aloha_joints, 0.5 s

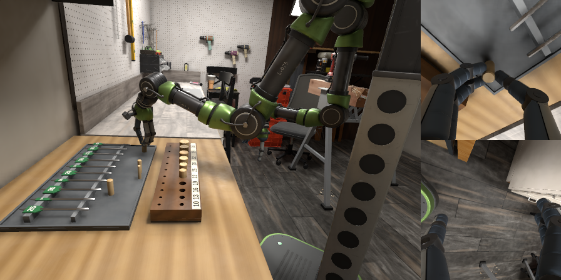R joints 5 -10 101 12 -106 19, 416 -230 691, 37 -5 -93, 84 -41 36, 126, tips 0 -75 146, 12 74 147, -12 74 147. L joints 17 18 92 15 -72 158, 616 355 844, 0 0 -100, 100 -9 0, 11, tips 0 13 146, 12 -15 147, -12 -14 147. Torso joints 594. Base. Camera -89 927 1177, 53 -78 -34, -81 -58 6
[0.293, 0.306, 1.605, 0.257, -1.255, 2.758, 0.08, 0.000, 0.013, 0.146, 0.012, -0.015, 0.147, -0.012, -0.014, 0.147, 0.088, -0.182, 1.756, 0.212, -1.849, 0.332, 1.00, 0.000, -0.075, 0.146, 0.012, 0.074, 0.147, -0.012, 0.074, 0.147, 0.594, 0.000, 0.000, 0.000]

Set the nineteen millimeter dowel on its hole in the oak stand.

[0.307, 0.312, 1.695, 0.261, -1.353, 2.767, 0.00, 0.000, 0.006, 0.143, 0.012, -0.009, 0.145, -0.012, -0.008, 0.145, 0.088, -0.182, 1.757, 0.212, -1.849, 0.332, 1.00, 0.000, -0.075, 0.146, 0.012, 0.074, 0.147, -0.012, 0.074, 0.147, 0.594, 0.000, 0.000, 0.000]
